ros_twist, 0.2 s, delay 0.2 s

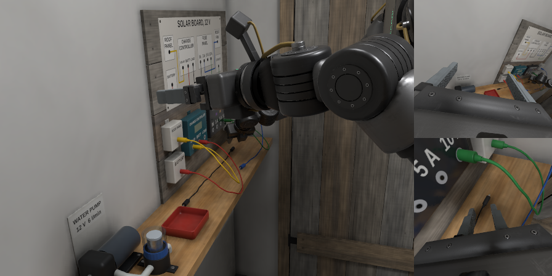R 649 -401 70, 45 -58 -68, -79 -62 1, 35. L 449 430 446, 90 -41 -15, -41 -91 -1, 110. Base. Camera 210 959 553, 36 -88 -31, -93 -36 -6

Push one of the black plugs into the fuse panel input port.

right_twist: {linear: {x: 0.007, y: -0.013, z: -0.015}, angular: {x: 0.00, y: -0.01, z: -0.06}}
right_gripper: {position: 0.035}
left_twist: {linear: {x: 0.000, y: 0.000, z: 0.000}, angular: {x: 0.00, y: 0.00, z: 0.00}}
left_gripper: {position: 0.110}
cmd_vel: {linear: {x: 0.000, y: 0.000}, angular: {z: 0.00}}
